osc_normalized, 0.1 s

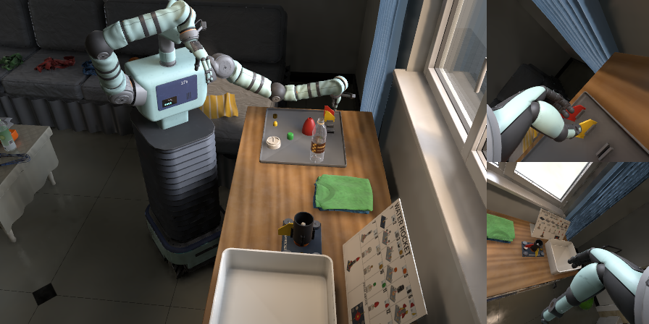R 404 -10 571, 0 -1 -100, 100 0 0, 81, tips 13 -10 103, 18 89 104, 3 90 105. L 279 767 103, -1 -1 -100, 77 -64 0, 22, tips 12 -22 104, 18 -56 105, 4 -57 105. Base. Camera 1586 -566 1242, -66 40 -63, 53 85 -2

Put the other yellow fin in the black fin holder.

[0.000, 0.000, 0.000, 0.000, 0.000, 0.000, -1.00, 0.000, 0.000, 0.000, 0.000, 0.000, 0.000, 0.000, 0.000, 0.000, -0.028, -0.014, -0.038, 0.000, 0.000, 0.000, 0.47, 0.000, 0.000, 0.000, 0.000, 0.000, 0.000, 0.000, 0.000, 0.000, 0.000, 0.000, 0.000]
